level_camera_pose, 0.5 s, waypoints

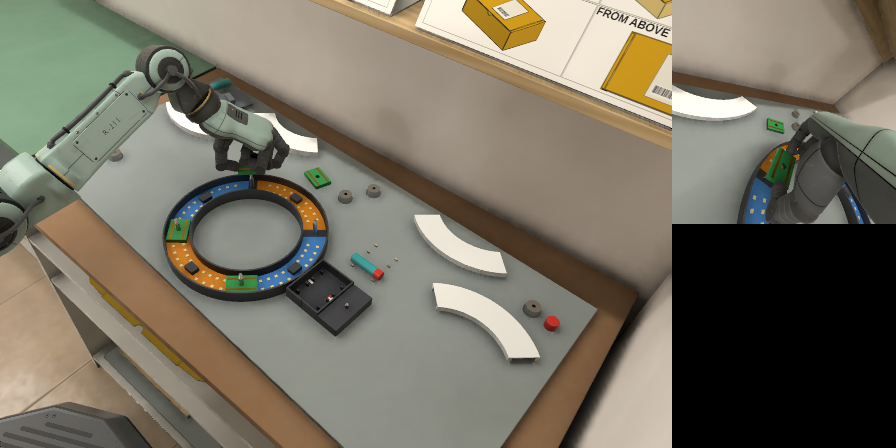R -129 679 792, 1 100 1, 100 -1 6, 29, tips 21 23 131, 22 88 131, 8 54 76, -14 52 68. Base. Camera 1510, 4 72 69, 100 -5 0
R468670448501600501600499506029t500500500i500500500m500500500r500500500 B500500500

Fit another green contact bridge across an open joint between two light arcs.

R467671448500600500600500505013t500508498i501493498
